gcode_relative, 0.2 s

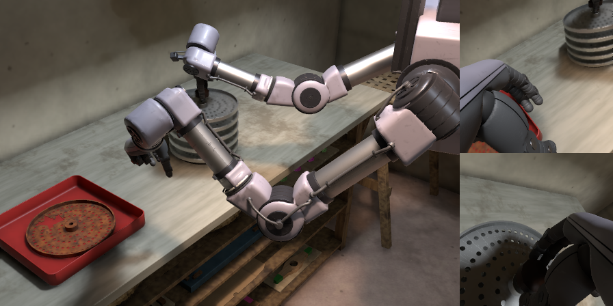R 663 -180 200, 0 0 -100, 36 -93 0, 42, tips 12 17 124, 23 74 126, 5 74 125, -12 43 56, -28 40 51. L 583 243 211, -15 -25 -96, -81 58 -2, 49, tips 15 -15 124, 23 -79 125, 5 -78 125, -11 -40 66, -27 -37 59. Base. Camera 79 1136 866, 30 -80 -52, -94 -35 -1

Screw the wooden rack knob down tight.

T1 G91 G1 X-0.3 Y0.2 Z-0.7 A0.3 B0.1 C24.8 S51.1
T1 M100 (thumb) 1.6 0.1 0.3
T1 M100 (index) 0.6 1.1 0.0
T1 M100 (middle) 0.0 2.3 0.0
T1 M100 (ring) 0.0 -2.3 4.9
T1 M100 (little) 0.9 -1.7 4.4
T2 G91 G1 X0.0 Y0.0 Z0.0 A0.0 B0.0 C0.0 S49.3
